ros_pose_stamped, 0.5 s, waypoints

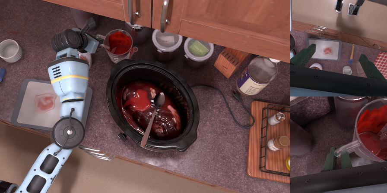R 780 -260 105, 57 -26 -78, -33 -94 7, 12. L 294 -59 371, 0 0 -100, 0 100 0, 110. Camera 285 -601 1108, 30 9 -95, 28 -96 -1
right_pose: {position: {x: 0.7796, y: -0.2603, z: 0.1047}, orientation: {x: 0.931, y: -0.149, z: 0.320, w: 0.089}}
right_gripper: {position: 0.0116}
left_pose: {position: {x: 0.2937, y: -0.0588, z: 0.3710}, orientation: {x: 0.000, y: 1.000, z: -0.001, w: 0.000}}
left_gripper: {position: 0.1100}

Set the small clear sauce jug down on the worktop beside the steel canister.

right_pose: {position: {x: 0.7899, y: -0.2740, z: 0.0589}, orientation: {x: 0.929, y: -0.149, z: 0.320, w: 0.108}}
right_gripper: {position: 0.0000}
left_pose: {position: {x: 0.2934, y: -0.0585, z: 0.3711}, orientation: {x: 0.000, y: 1.000, z: -0.001, w: 0.000}}
